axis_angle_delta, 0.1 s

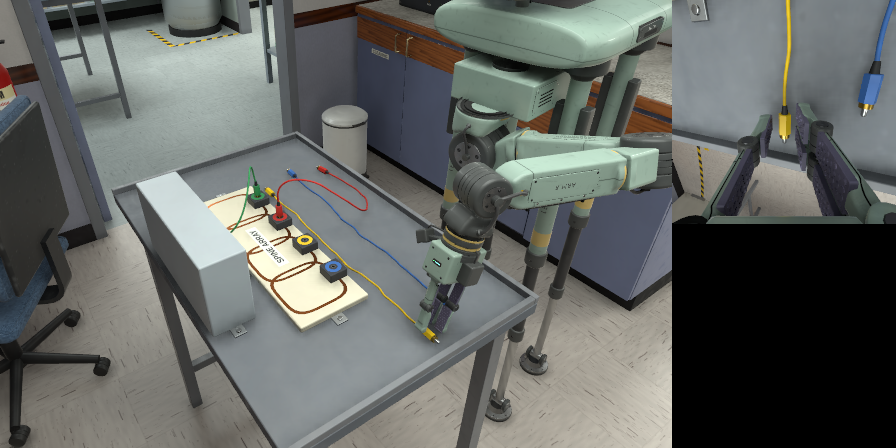R 656 217 872, 31 -4 -95, -94 13 -32, 25. Base. Camera 1191 581 1531, -54 -61 -59, -74 67 -2

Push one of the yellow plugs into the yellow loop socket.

position: 0.3 -0.1 -1.0; rotation: 0.11 -0.91 -0.41 0.4; gripper: 2.2
